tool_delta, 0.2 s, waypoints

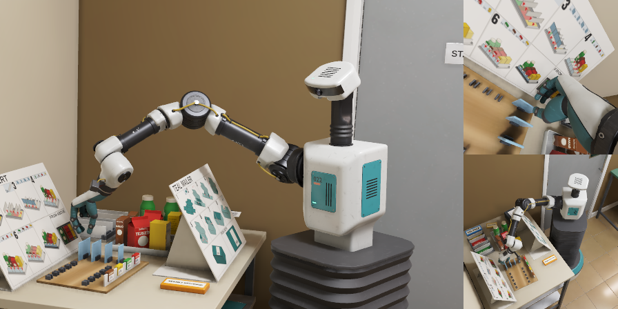R -415 513 1847, 2 99 10, -95 -1 30, 14, tips 15 33 125, 24 62 125, 6 62 125, -10 40 66, -22 39 59. Base. Camera 1470, 1 14 99, 100 -5 0

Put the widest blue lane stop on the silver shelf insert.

R503499502501499498501t500500500i500501500m500500500r500500500l500500499 B500500500
